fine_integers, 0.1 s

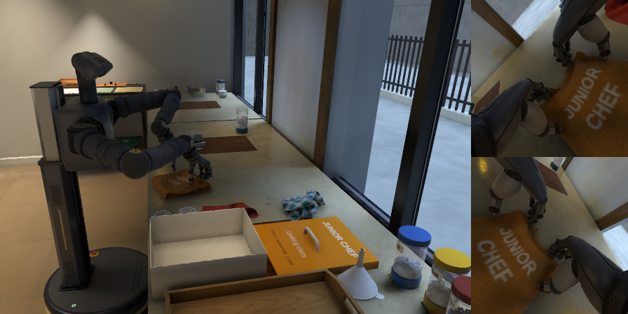R 494 -112 50, -1 -1 -100, 60 80 -2, 64, tips 15 7 125, 21 86 125, 4 86 125, -13 87 122, -28 89 109. L 430 13 52, -2 0 -100, -100 -2 2, 63, tips 15 -8 125, 21 -86 126, 4 -86 126, -12 -87 121, -28 -89 109. Base. Camera 466 -1576 707, 12 93 -35, 99 -13 1
49351,-11168,5028,-9970,-29705,212,6364,1467,746,12464,2129,8591,12525,358,8629,12523,-1266,8668,12175,-2768,8911,10927,43027,1338,5215,22320,-21960,-263,6348,1515,-759,12467,2094,-8622,12552,356,-8591,12556,-1236,-8688,12131,-2800,-8897,10916,0,0,0

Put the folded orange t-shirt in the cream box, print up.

49003,-11352,4279,-9968,-29710,212,6412,1474,761,12461,2125,8612,12524,364,8593,12527,-1259,8607,12175,-2753,8912,10946,42659,1163,4338,22318,-21957,-270,6392,1522,-789,12464,2087,-8592,12550,360,-8612,12559,-1231,-8644,12131,-2775,-8814,10921,0,0,0
